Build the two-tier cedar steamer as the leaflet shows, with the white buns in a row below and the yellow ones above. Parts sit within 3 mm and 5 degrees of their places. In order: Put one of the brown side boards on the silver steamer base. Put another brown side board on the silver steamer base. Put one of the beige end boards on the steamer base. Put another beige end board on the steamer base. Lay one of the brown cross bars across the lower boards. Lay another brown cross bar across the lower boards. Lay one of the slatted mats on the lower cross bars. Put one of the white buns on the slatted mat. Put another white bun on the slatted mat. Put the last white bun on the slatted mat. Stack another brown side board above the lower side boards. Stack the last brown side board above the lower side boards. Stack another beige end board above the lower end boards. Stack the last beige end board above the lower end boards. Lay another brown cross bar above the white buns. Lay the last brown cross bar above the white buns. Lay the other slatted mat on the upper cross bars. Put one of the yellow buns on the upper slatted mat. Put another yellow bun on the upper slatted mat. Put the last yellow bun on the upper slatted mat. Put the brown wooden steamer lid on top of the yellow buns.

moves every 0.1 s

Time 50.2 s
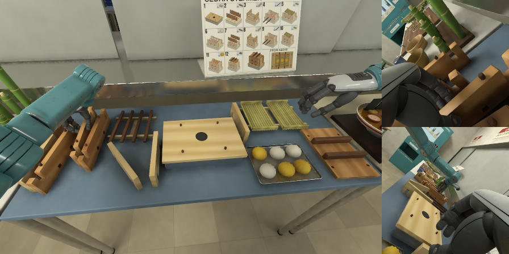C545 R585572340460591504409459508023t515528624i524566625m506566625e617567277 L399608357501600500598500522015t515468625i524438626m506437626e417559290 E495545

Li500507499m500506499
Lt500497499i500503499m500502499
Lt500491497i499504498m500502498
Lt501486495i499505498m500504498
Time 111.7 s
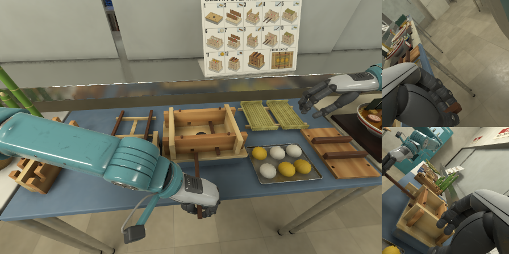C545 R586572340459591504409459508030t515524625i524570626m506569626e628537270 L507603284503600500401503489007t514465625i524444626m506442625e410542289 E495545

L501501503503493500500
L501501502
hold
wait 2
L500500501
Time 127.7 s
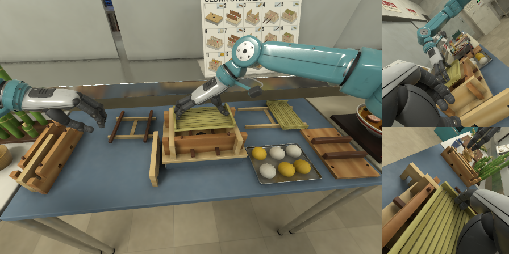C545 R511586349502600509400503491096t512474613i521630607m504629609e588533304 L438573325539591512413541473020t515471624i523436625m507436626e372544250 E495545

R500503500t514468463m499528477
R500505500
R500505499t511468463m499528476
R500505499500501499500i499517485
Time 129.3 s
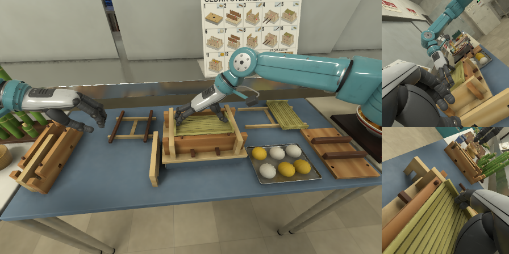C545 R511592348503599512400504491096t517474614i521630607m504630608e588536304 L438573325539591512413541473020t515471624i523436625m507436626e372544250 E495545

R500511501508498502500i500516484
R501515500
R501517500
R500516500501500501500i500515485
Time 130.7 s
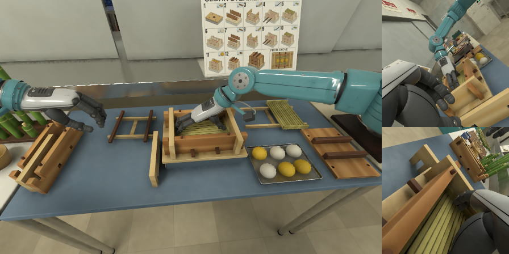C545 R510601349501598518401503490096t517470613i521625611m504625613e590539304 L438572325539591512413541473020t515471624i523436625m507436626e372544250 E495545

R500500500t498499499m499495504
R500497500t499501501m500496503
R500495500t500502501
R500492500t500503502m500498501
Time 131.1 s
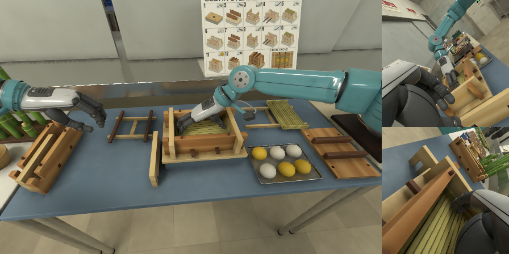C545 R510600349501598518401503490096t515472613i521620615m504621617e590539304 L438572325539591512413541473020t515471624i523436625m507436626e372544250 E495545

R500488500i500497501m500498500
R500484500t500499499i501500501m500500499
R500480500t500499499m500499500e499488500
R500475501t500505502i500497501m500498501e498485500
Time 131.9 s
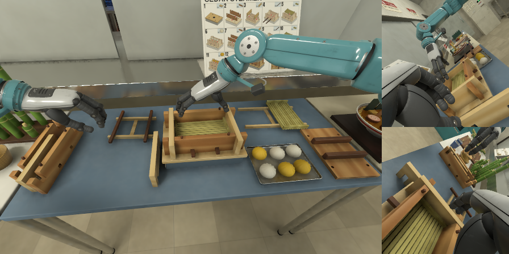C545 R510580349501598518401503490096t516474615i521619616m504620617e590530303 L438573325539591512413541473020t515471624i523436625m507436626e372544250 E495545

hold
R500498500
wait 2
Ri500500501
Rt500503502i501497503m500498501
Rt500507505i502492506m501494504
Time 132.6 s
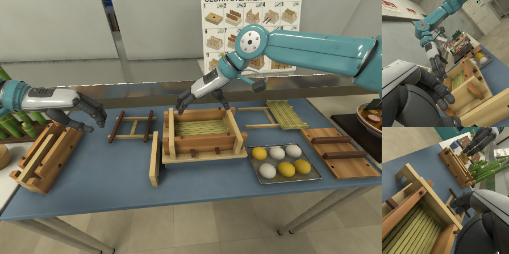C545 R510579349501598518401503490096t515474615i522619616m504620617e590529303 L438572325539591512413541473020t515471624i523436625m507436626e372544250 E495545

Rt497512507i502488507m502489506
Rt501511506m502489506
Rt504507504i501492504m501492505
Rt501504502i500496502
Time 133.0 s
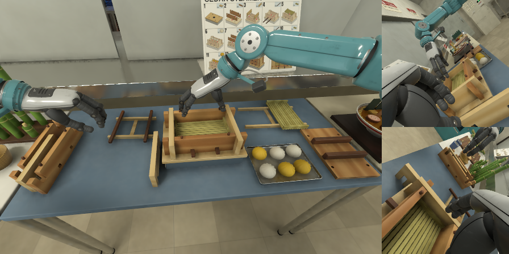C545 R510579349501598518401503490096t516486622i524608623m506608624e590529303 L438572325539591512413541473020t515471624i523436625m507436626e372544250 E495545

Ri500498501
hold
R504500500500503500500t499505501i500496501m500494500
R512501499499510501500t500510501i500490501m500489500
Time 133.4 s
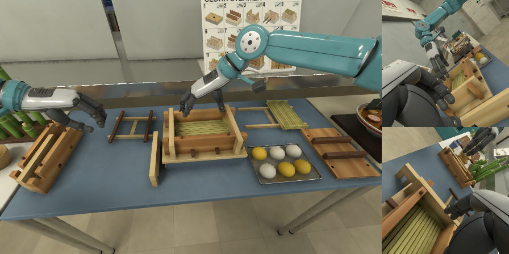C545 R511579349502598518400503492096t515489623i524604625m506605626e591529303 L438572325539591512413541473020t515471624i523436625m507436626e372544250 E495545

R522502498499517501500t500513501i500488501m500489500
R531503497498524501500t500513500i500492499m501489500
R535503497498528501500t500512500i500492499m501489500e531488479
R536504497498529502500t500506500i500490500m500488500e527487479
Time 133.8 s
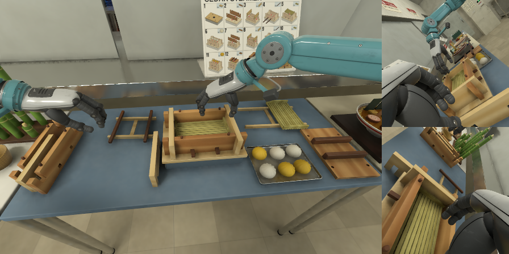C545 R523580348505599514403502524070t515505624i523590625m507590626e602525296 L438572325539591512413541473020t515471624i523436625m507436626e372544250 E495545

R536504497498530502500t500506500i500495500m500495500
R536503497498530502500t500504500i500495500m500495500
R537504497498530501500i501500500m500499500
R537504497498529501500t500508500i500496500m500495499
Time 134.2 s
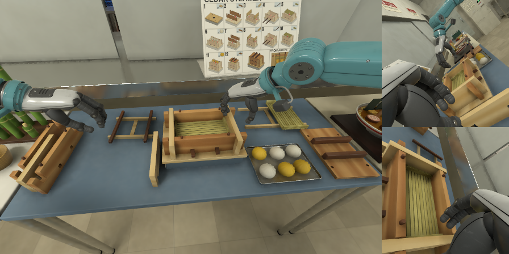C545 R539582347508599509422500563057t515511624i524583626m507583626e613523287 L438573325539591512413541473020t515471624i523436625m507436626e372544250 E495545

R536504497498529502500t500501500i500499500m500499500
R536504497499530502500t500506500i500496500m500496500
R537504497499530502500t500497500i500500499m500501500
R537503497499530502500i500501500e513504484
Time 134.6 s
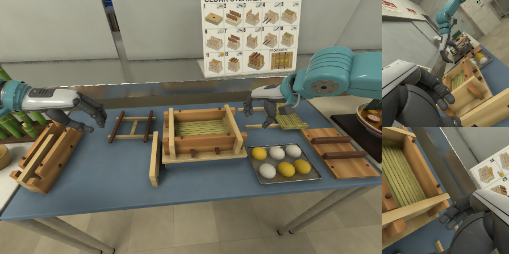C545 R554584345507600504456500590050t515515624i524581625m507580625e620525279 L438573325539591512413541473020t515471624i523436625m507436626e372544250 E495545

R537503497500530502500i500501500e511502485
R537504496500529502500
R537504496500529502500
R537504497500530502500
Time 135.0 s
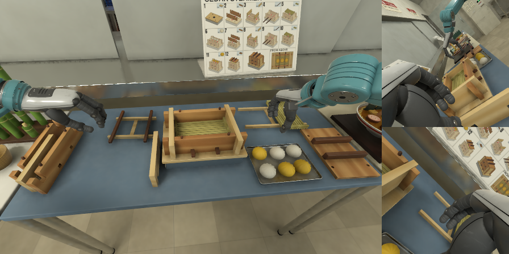C545 R568585344505600501493499600055t515512624i524582625m507582625e625527273 L438572325539591512413541473020t515471624i523436625m507436626e372544250 E495545

R537504497500530502500
R536504497500529502500
R536508496500529501500
R536515496501528501500e503505497
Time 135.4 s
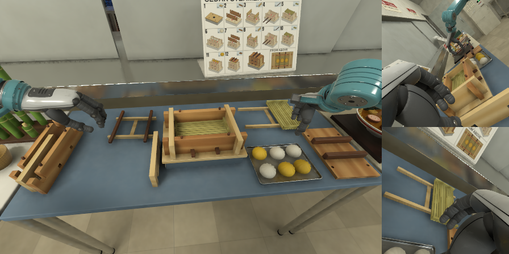C545 R586587342501600500541500591055t515512624i524582625m507582625e628530269 L438572325539591512413541473020t515471624i523436625m507436626e372544250 E495545

R530527497501524501500e501505499
R519540499500515501500
R509545499500507500500
R502538500500502500500e498515506
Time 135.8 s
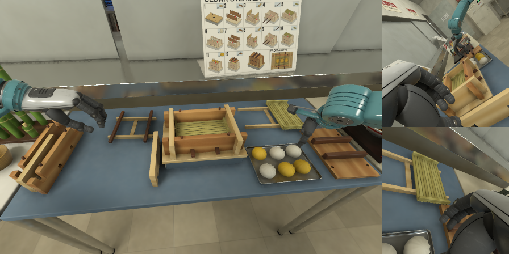C545 R595603342500600500563500578055t515512624i524582625m507582625e628534270 L438573325539591512413541473020t515471624i523436625m507436626e372544250 E495545

R500524500e498510505
R500511499e499504502
hold
hold
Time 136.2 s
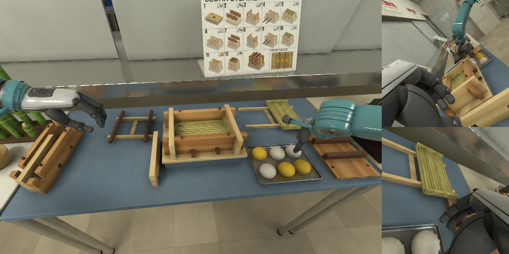C545 R595609342500600500563500578055t515512624i524582625m507582625e627537271 L438572325539591512413541473020t515471624i523436625m507436626e372544250 E495545

hold
R500506500
R500513500
R500520500
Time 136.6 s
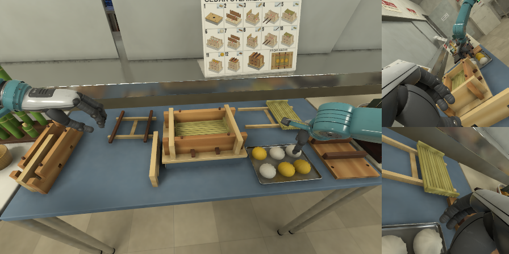C545 R595611341500600500563500578055t515512624i524582625m507582625e627537272 L438573325539591512413541473020t515471624i523436625m507436626e372544250 E495545

R500522500
R499515500
hold
R500500500
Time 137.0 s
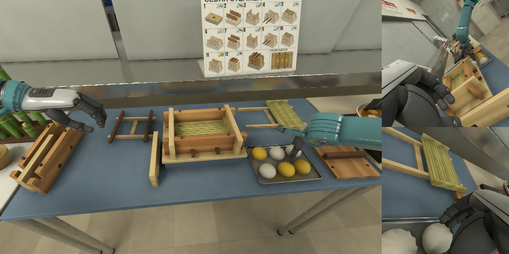C545 R595618342500600500563500578055t515512624i524582625m507582625e626539274 L438573325539591512413541473020t515471624i523436625m507436626e372544250 E495545

hold
Rt500503500i500497500m500497500
Rt500505500i500495500m500495500
Rt500505500i500495500m500495500
Rt500505500i500495500m500495500
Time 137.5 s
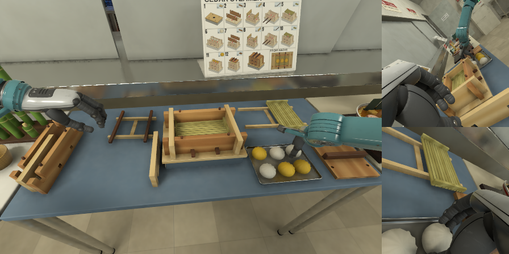C545 R595618342500600500563500578046t515516624i524577625m507577625e626539274 L438573325539591512413541473020t515471624i523436625m507436626e372544250 E495545

Rt500504500i500495500m500495500
Rt500504500i500495500m500495500
Rt500499500i500498500m500498500
Rt500504500
Rt500508498i500498499m500498499
Rt500509498
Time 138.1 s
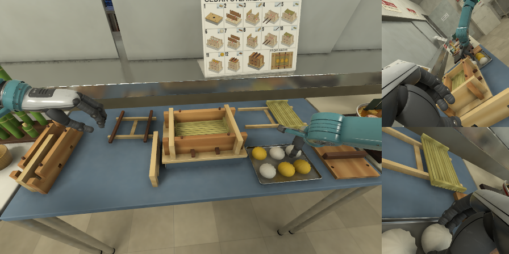C545 R595618342500600500563500578041t515518625i524573626m506574625e626539274 L438573325539591512413541473020t515471624i523436625m507436626e372544250 E495545

R500498500t500509499i500495500m500496499
R500486500m500495499
R500472500t501507499i499495499
R500458500i499496499
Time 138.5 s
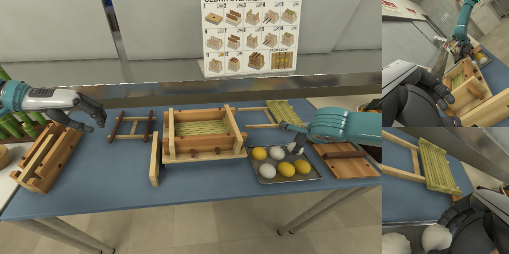C545 R595612341500600500563500578038t515520624i524572626m507573625e627538272 L438573325539591512413541473020t515471624i523436625m507436626e372544250 E495545

R499450500e505485490
R495446501
R489447501499499499500
R471457502499497499500
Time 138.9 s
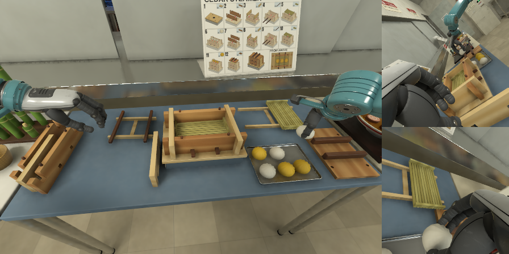C545 R593590342500600500562500578036t516521624i524572625m507572625e628532269 L438573325539591512413541473020t515471624i523436625m507436626e372544250 E495545

R454470504500496500500e481480526 Le500500501
R442485505500495500500e473480535
R438495504500495500500e467484538
R436499504500494500500t500507499i500496499m500496499e462488539
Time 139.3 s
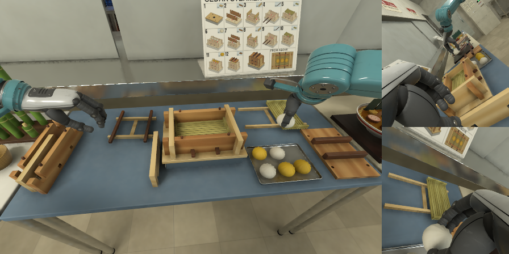C545 R570581343500600500557499582036t516521624i524572625m507572625e617524283 L438572325539591512413541473020t515471624i523436625m507436626e372543250 E495545

R436500504500494500500e458490537
R436500505500494500500e454490534
R435500505500494501500e451492530
R435500505500494501500e449496527
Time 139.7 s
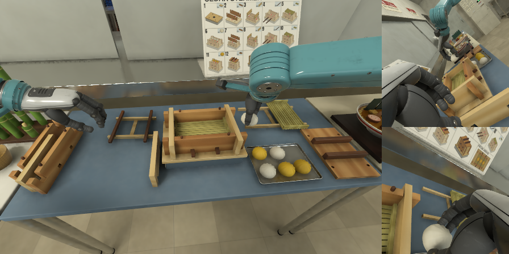C545 R546581344501600500550499587035t515521624i524571625m507571625e598520297 L438572325539591512413541473020t515471624i523436625m507436626e372543250 E495545

R436500504500494501500e447498523
R436500504500494500500e447501519
R437500505500495500500e446500514
R438503504500495501500
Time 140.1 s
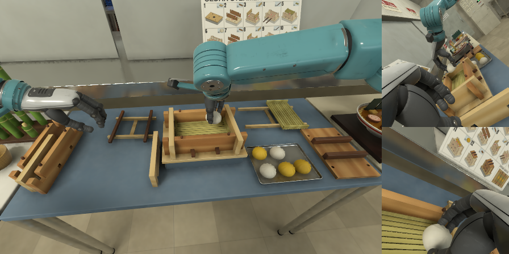C545 R515581346501600500542500591035t515521624i524571625m507571625e574520305 L438572325539591512413541473020t515471624i523436625m507436626e372543250 E495545

R443506504501495501500
R459512503501496501500
R478515502500497500500
R492511501
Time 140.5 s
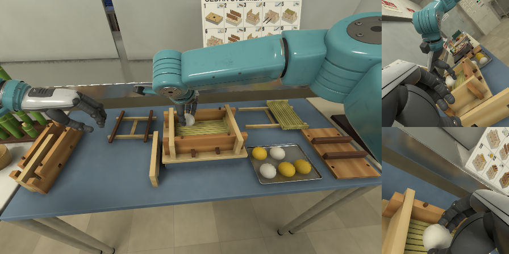C545 R497586347501600499537500593035t515522624i524571625m507571625e558524307 L438572325539591512413541473020t515471624i523436625m507436626e372543250 E495545

hold
R500500500501500501500
hold
R501500500
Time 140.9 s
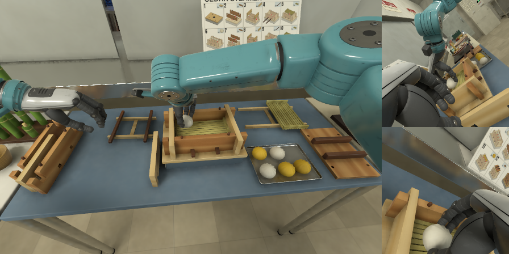C545 R496587347500600500536500593034t515522624i524571625m507571625e557525308 L438572325539591512413541473020t515471624i523436625m507436626e372543250 E495545

R501502500
R500511500
R500521500e498507501
R500523500
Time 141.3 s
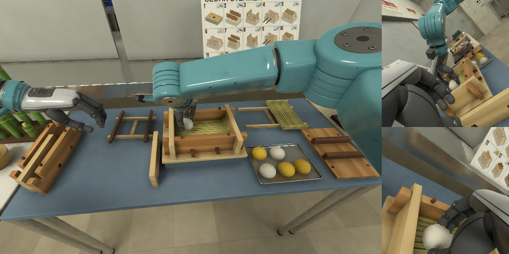C545 R496592347500600500536500593034t515522624i524571625m507571625e557527308 L438572325539591512413541473020t515471624i523436625m507436626e372543250 E495545

R500519500
R500511500
R500504500
Rt502507499m499496499
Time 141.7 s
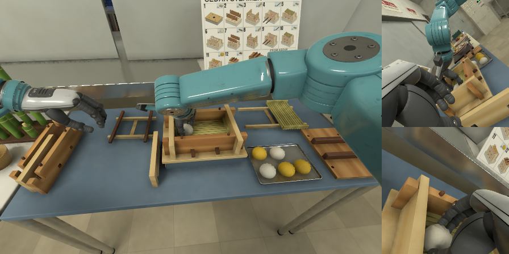C545 R496597347500600500536500593034t515522624i524571625m507571625e556529308 L438573325539591512413541473020t515471624i523436625m507436626e372543250 E495545

hold
Rt501505500m500497500
R500500500t499502500i500499500m500499500
R500501500t499500500i500501500m501501500
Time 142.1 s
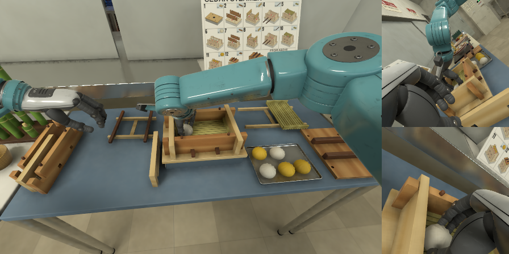C545 R496597347500600500536500593035t516521624i524571625m506571625e556529308 L438573325539591512413541473020t515471624i523436625m507436626e372543250 E495545

Rt499499500i500502500m500502500
R500498500t499498500i500502500m500503500
R500486500t500497500i500503500m500503500
R502472500t500494500i500506500m500506500
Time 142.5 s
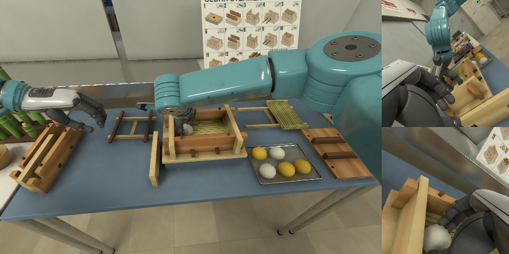C545 R496595347500600500536500593040t515519624i524574625m507574625e557528308 L438573325539591512413541473020t515471624i523436625m507436626e372543250 E495545

R509460499t500495500m500506500
R520457498500501500500i500504500e522473494
R540472496500502500500
R559492494500503499500
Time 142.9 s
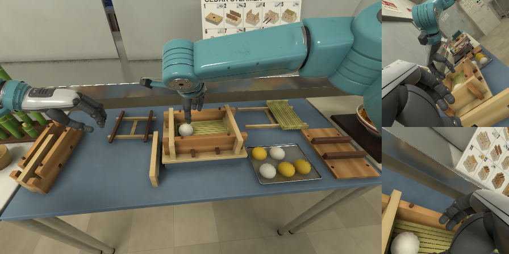C545 R505580347500600501538499593050t515514624i524579625m507580625e567519306 L438573325539591512413541473020t515471624i523436625m507436626e373543250 E495545

R568503493499503500500
R569505493499503500500e561501483
R568505492499503500500e559501477
R567504492499503499500e557504473
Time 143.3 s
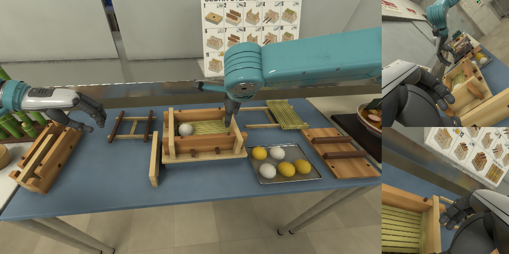C545 R535581343499600500542500591050t515514624i524579625m507580625e594519299 L438572325539591512413541473020t515471624i523436625m507436626e372543250 E495545

R567504493500503499500e555508468
R568504493500504500500e552512462
R568505492499504500500e549514458
R564507493499503499500e542516458
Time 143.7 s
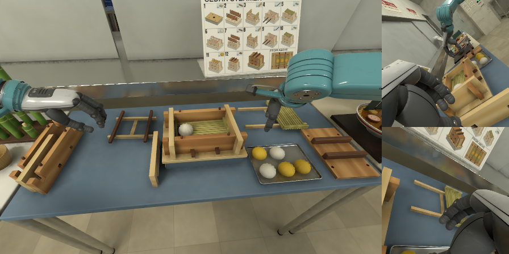C545 R563583341499600500546500589050t515514624i524579625m507580625e617524284 L438573325539591512413541473020t515471624i523436625m507436626e372543250 E495545

R550520495500502499500e528518468
R533535496500502500500e516518481
R516545498
R505547500
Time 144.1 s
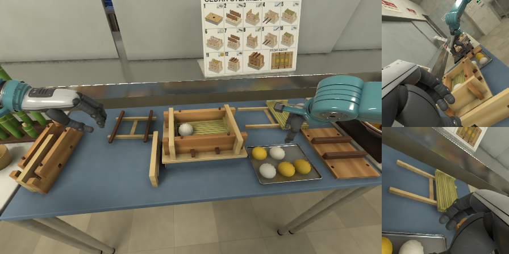C545 R579596339500600500548500588050t515514624i524579625m507580625e625532274 L438573325539591512413541473020t515471624i523436625m507436626e372543250 E495545

R501540500
R500529500
R499515500
R499505500
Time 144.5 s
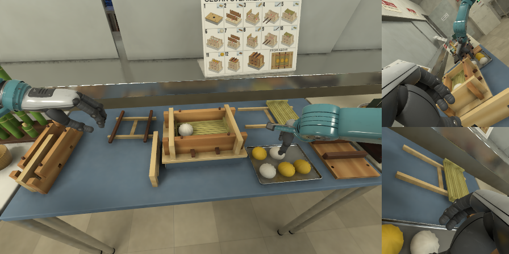C545 R579608339500600500548500587050t515514624i524579625m507580625e624536277 L438572325539591512413541473020t515471624i523436625m507436626e372543250 E495545

hold
hold
R500506500t500497500i500503500m500502500
R500513500
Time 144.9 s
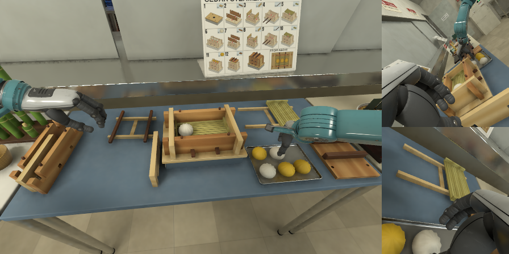C545 R579611339500600500549500587053t515513624i524581625m507581625e624537277 L438572325539591512413541473020t515471624i523436625m507436626e372543250 E495545

R500520500t500498500
R500522500e495505507
R500515500
hold
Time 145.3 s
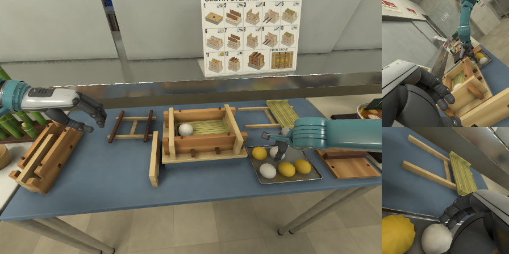C545 R579617339500600500548500587055t515512624i524582625m507582625e622539279 L438572325539591512413541473020t515471624i523436625m507436626e372543250 E495545

hold
hold
R500500500500500499500t500503500i500497500m500497500
Rt500506500i500495500m500495500
Ri500495500m500495500
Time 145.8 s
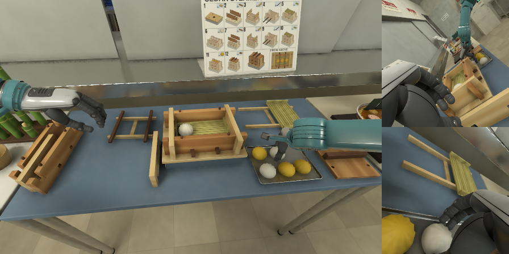C545 R579617339501600500549500587050t515514624i524580625m507579625e622539279 L438572325539591512413541473020t515471624i523436625m507436626e372543250 E495545

Rt500505500i500495500m500495500
Rt500504500i500495500m500495500
Rt500504500m500495500
Rt500499500i500501500m500499500
Rt500504499i499500500m500499499
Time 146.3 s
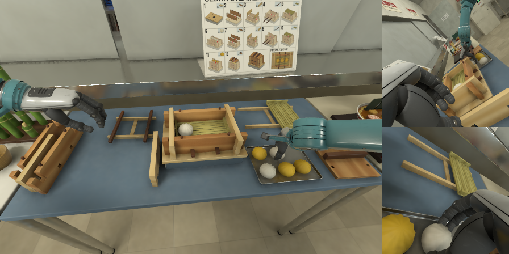C545 R579617339501600500548500587042t515518625i524575625m507574626e622539279 L438572325539591512413541473020t515471624i523436625m507436626e372543250 E495545

Rt500508499i499497500m500497499
hold
R500498500t500508499i500496500m500495499
R500487500
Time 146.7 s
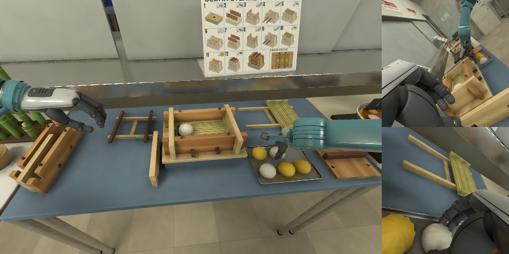C545 R579617339501600500548500587039t515520624i523574625m507574625e622539279 L438572325539591512413541473020t515471624i523436625m507436626e372543250 E495545

R500473500t500508499i500496499m499495499
R500459500
R499450500
R496446501e502481494
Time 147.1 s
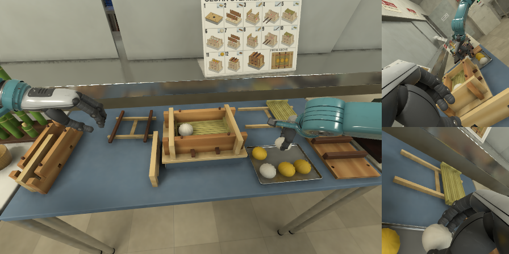C545 R579601339500600500549499587037t515520624i524573625m506573625e625534275 L438572325539591512413541473020t515471624i523436625m507436626e372543250 E495545

R490448502e498478500
R474457504500499500500e486479515
R456469507500498500500e473479529
R444483509499498500500e463480538
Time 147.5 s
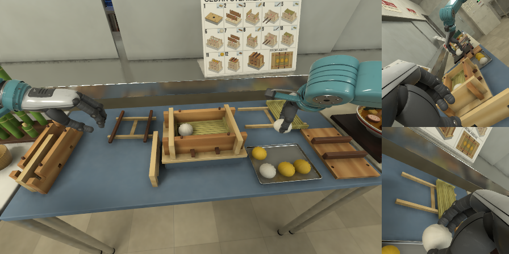C545 R568583341500600501547499588036t515521624i524573625m506572625e619525281 L438572325539591512413541473020t515471624i523436625m507436626e372543250 E495545

R439494510499498500500e456484540
R438499509500498500500t500507499i500496500m501495499e451490539
R438500509500497500500e450493533
R437501510e448496529
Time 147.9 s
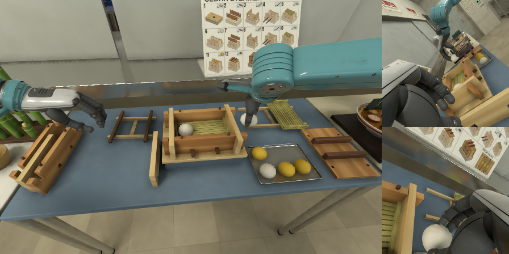C545 R542581344501600500544500590035t515521624i524572625m507572625e599520297 L438572325539591512413541473020t515471624i523436625m507436626e372543250 E495545

R437501510501498501500e445498525
R439503509501497500500e444500520
R445506508
R461510506500498501500t500509498m499495499
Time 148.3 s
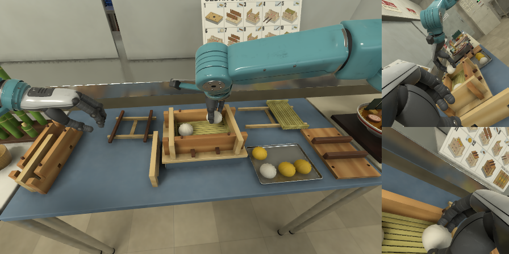C545 R516583348501600500542500591035t515521624i524571625m507571625e575520305 L438572325539591512413541473020t515471624i523436625m507436626e372543250 E495545

R478515503
R492511502
hold
R500500500501500500500
